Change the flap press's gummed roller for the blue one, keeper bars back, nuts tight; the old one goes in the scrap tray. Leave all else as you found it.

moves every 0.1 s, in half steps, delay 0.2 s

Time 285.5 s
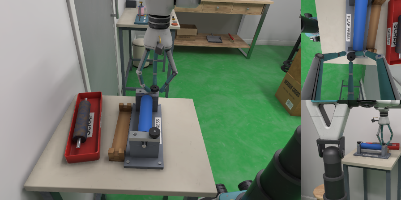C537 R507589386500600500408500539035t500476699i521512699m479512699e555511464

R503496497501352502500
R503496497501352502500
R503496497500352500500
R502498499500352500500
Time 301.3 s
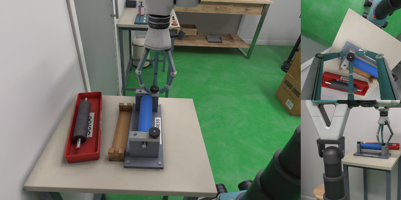C537 R507589386500600499506499400037t500475700i522512700m478513700e554508464

R502496499501352502500
R502496499500352500500
R502498499500352500500
R503498497500352500500e501490502
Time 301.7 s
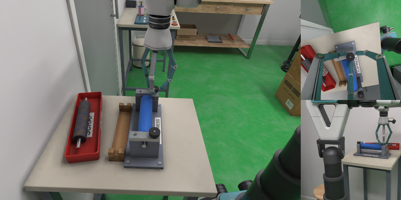C537 R507589386500600500578500438037t500475700i522512700m478513700e553506464

R503498497501352502500
R503496497501350502500
R502496499501350502500
R502498499500376500500
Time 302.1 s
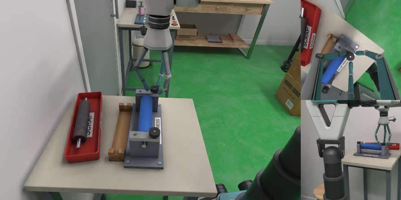C537 R507589386500600500599500516037t500475700i522512700m478513700e553505464

R502498499500422500500
R503498497500464500500
hold
hold
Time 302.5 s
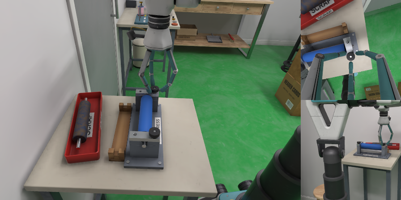C537 R507589386500600500569500572037t500475700i522512700m478513700e553504464

hold
R502498499500504500500t500503500i497499500m503498500
R502498499500508500500t500505500i495498500m505497500
R500498500500510500500t500505500i495498500
R501496502500510500500t500505500i496497500m505497500
